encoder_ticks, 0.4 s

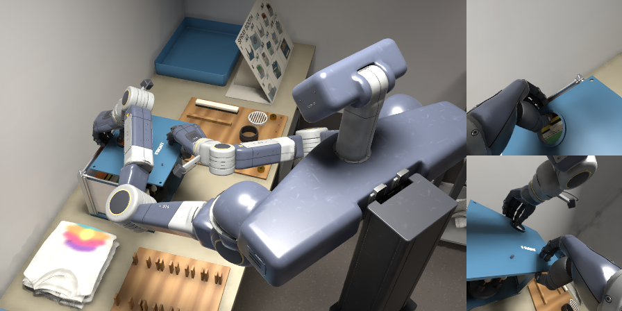R joints -4 51 -70 88 -18 -86 73, 557 87 1042, 52 0 -85, 85 -1 52, 30, tips 15 24 124, 24 70 125, 6 70 126, -10 40 66, -22 39 60. L joints 21 72 -64 58 27 -79 65, 707 213 1038, 9 -4 -99, -83 -56 -5, 17, tips 15 -31 124, 20 -63 125, 4 -63 126, -13 -62 121, -28 -60 109. Torso joints 648. Base. Camera -350 555 2055, 56 -41 -72, -59 -81 0
2004,2632,1249,3049,1848,1069,2883,30,15,24,124,24,70,125,6,70,126,-10,40,66,-22,39,60,2291,2871,1325,2713,2353,1147,2788,17,15,-31,124,20,-63,125,4,-63,126,-13,-62,121,-28,-60,109,648,0,0,2048

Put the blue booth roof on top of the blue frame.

1958,2663,1269,2957,1860,1114,2907,28,17,27,124,24,70,126,6,70,125,-10,40,66,-21,39,60,2274,2889,1338,2621,2360,1204,2745,2,17,-46,120,20,-53,122,4,-58,123,-12,-59,120,-28,-60,109,648,0,0,2048
